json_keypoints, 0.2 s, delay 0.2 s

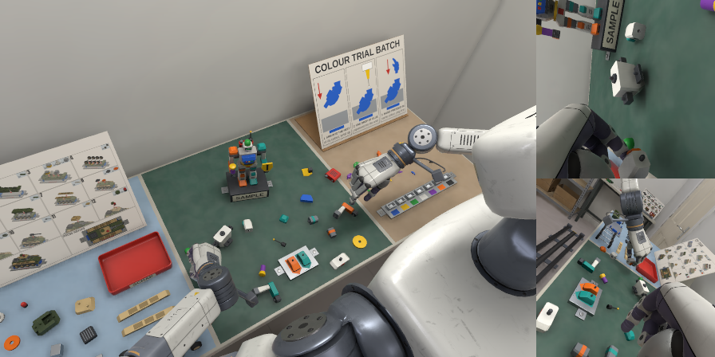R 386 -199 153, 2 26 -97, 8 96 26, 23, tips 15 20 124, 15 73 126, 7 43 74, -10 40 66, -21 39 60. L 460 264 48, 36 44 -83, -77 64 1, 9, tips 15 -28 124, 16 -59 125, 7 -44 66, -10 -41 58, -21 -40 53. Base. Camera 40 340 960, 51 -34 -79, -50 -87 5
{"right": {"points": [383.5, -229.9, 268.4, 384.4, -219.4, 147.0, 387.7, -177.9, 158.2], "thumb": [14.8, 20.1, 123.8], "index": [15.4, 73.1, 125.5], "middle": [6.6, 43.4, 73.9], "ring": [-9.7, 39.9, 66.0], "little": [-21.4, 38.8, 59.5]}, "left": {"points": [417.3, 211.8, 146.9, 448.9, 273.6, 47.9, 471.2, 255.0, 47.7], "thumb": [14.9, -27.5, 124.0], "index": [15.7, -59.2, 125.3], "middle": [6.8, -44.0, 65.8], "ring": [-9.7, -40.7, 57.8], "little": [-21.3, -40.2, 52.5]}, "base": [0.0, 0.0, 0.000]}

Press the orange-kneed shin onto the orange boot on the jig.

{"right": {"points": [383.5, -229.9, 268.4, 384.3, -219.5, 147.0, 387.6, -178.1, 158.2], "thumb": [14.9, 19.5, 124.0], "index": [15.1, 73.4, 125.0], "middle": [6.6, 43.6, 73.3], "ring": [-9.7, 39.8, 66.2], "little": [-21.3, 38.9, 59.7]}, "left": {"points": [384.2, 157.1, 154.7, 432.3, 207.3, 56.5, 444.4, 191.4, 56.2], "thumb": [20.0, -63.4, 109.1], "index": [22.7, -25.8, 107.1], "middle": [6.8, -45.0, 63.1], "ring": [-9.7, -41.0, 57.1], "little": [-21.3, -41.3, 51.2]}, "base": [-0.1, 0.1, 0.000]}
